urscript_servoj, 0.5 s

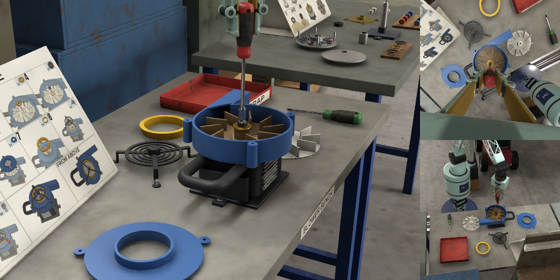R joints 5 23 103 2 55 62, 724 -46 339, -1 3 -100, -92 -38 0, 31. Torso joints 104. Base. Camera 818 1106 603, -3 -92 -40, -100 3 0
servoj([0.0803, 0.3965, 1.7953, 0.0368, 0.9655, 1.0795])
rq_move(211)
set_torso([0.104])
set_base([0.000, 0.000, 0.0000])

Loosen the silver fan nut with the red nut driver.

servoj([0.0734, 0.3933, 1.8069, 0.0278, 0.9549, 0.7109])
rq_move(255)
set_base([0.000, 0.000, -0.0001])
